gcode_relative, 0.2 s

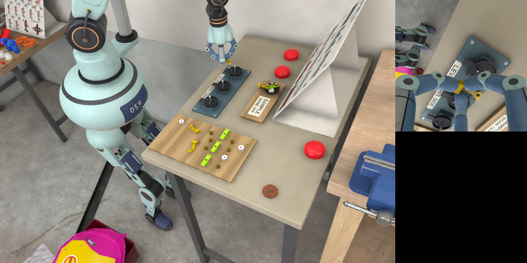R 318 244 65, -1 -1 -100, 100 -2 -1, 10, tips 0 -13 132, 11 7 132, -12 7 132. Base. Camera 820 -603 744, -44 54 -72, 86 49 -16

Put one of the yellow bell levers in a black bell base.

G91 G1 X-0.8 Y7.5 Z-9.8 A0.0 B0.1 C0.3 S0.0
